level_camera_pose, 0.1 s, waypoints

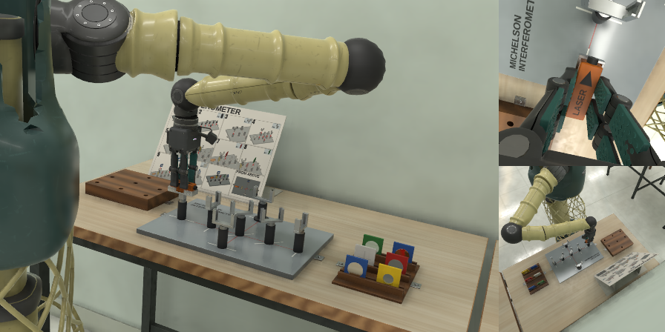R -137 473 1457, 0 100 0, -44 0 -90, 23. Base. Camera 590, 2 28 96, 100 -9 0
R466618614500600500456500410023 B500500500

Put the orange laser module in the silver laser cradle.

R466619614502600501456502410038
